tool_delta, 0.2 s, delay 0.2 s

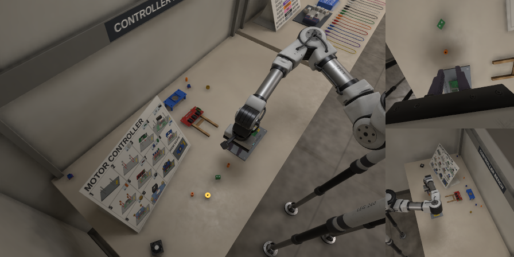R 192 804 442, 0 100 0, -80 0 60, 28. Base. Camera 900, 2 83 56, 100 -2 0

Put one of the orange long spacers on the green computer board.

R534494538499501498500 B500500500
